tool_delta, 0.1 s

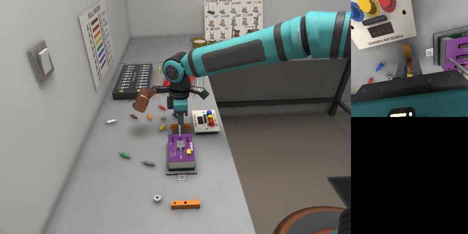R 0 538 748, 0 100 0, 2 0 -100, 13. Base. Camera 1372, -2 56 83, 100 4 0

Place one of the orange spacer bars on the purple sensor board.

R499515445500500500496 B500500500
